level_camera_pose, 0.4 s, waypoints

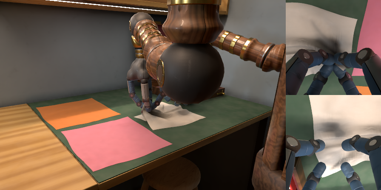R 149 274 893, -15 99 3, -98 -15 11, 51, tips 0 -36 179, 35 0 179, 0 36 179, -35 0 179. L 30 270 783, 12 99 2, -12 4 -99, 5, tips 0 13 176, 10 1 174, 1 -11 174, -12 -2 175. Base. Camera 324, 1 28 96, 100 -3 0
R537569473485599503402485511051t500500500i500500500m500500500r500500500 L507568446512599502488504401005t500500500i500500500m500500500r500500500 B500500500

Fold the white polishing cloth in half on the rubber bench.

R538569472485599502402485511052t500501500 L507568446512599503488504401000t500496498i497499499m500504498r506501496 B499501500
